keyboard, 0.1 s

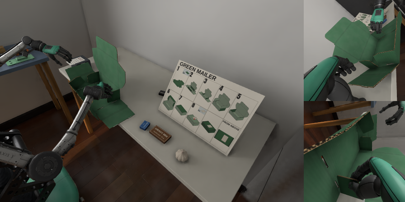R -242 618 741, 50 72 48, -69 0 72, 0, tips 16 43 123, 21 55 125, 6 54 126, -10 34 113, -28 49 109. L -568 538 987, 45 89 13, -88 41 22, 70, tips 15 -4 124, 21 -89 125, 4 -90 125, -13 -90 121, -28 -91 108. Base. Camera 1477, 1 66 75, 100 -1 0

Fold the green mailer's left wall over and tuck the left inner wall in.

-
